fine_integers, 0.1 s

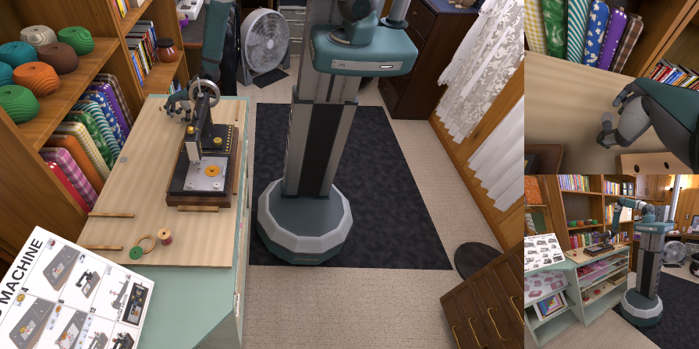R 80 -591 895, 30 -16 -94, -42 -91 2, 21, tips 17 22 107, 17 72 107, 6 44 74. Base. Camera 973 -258 1606, -66 0 -75, -2 100 2
8012,-59127,89491,29409,-6427,5094,2125,1678,2168,10652,1661,7230,10741,598,4357,7399,0,0,0

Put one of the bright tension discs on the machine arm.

8221,-58982,88643,29417,-6405,5125,2131,1703,2163,10657,1708,7265,10738,634,4364,7392,19,0,-2
